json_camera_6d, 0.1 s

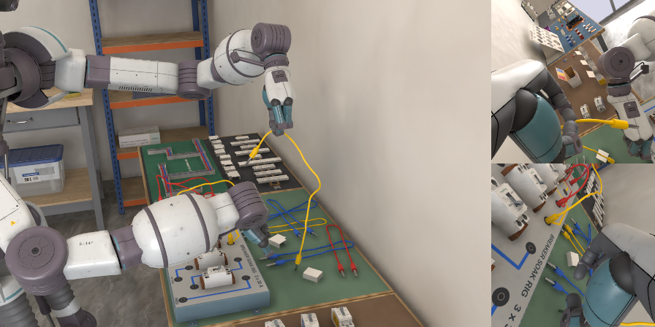R 57 221 1400, 45 76 48, -20 -43 88, 12, tips 24 36 133, 26 81 135, 8 55 93. L 82 -73 1333, 4 93 35, -24 -33 91, 0, tips 25 -49 133, 28 -63 134, 9 -56 78. Base. Camera 843, -4 -92 -38
{"right": {"position": [0.057, 0.221, 1.400], "rotation": [-0.871, 0.490, 0.044, -0.200, -0.435, 0.878], "gripper": 0.012, "thumb": [0.024, 0.036, 0.133], "index": [0.026, 0.081, 0.135], "middle": [0.008, 0.055, 0.093]}, "left": {"position": [0.082, -0.073, 1.333], "rotation": [-0.969, 0.125, -0.211, -0.241, -0.335, 0.911], "gripper": 0.000, "thumb": [0.025, -0.049, 0.133], "index": [0.028, -0.063, 0.134], "middle": [0.009, -0.056, 0.078]}, "base": [0.000, 0.000, 0.000]}

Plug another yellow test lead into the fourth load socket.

{"right": {"position": [0.057, 0.222, 1.405], "rotation": [-0.869, 0.492, 0.047, -0.200, -0.437, 0.877], "gripper": 0.011, "thumb": [0.023, 0.036, 0.133], "index": [0.025, 0.081, 0.135], "middle": [0.008, 0.055, 0.093]}, "left": {"position": [0.081, -0.075, 1.333], "rotation": [-0.970, 0.122, -0.211, -0.240, -0.337, 0.910], "gripper": 0.000, "thumb": [0.028, -0.071, 0.120], "index": [0.033, -0.044, 0.120], "middle": [0.009, -0.056, 0.079]}, "base": [0.000, 0.000, 0.000]}
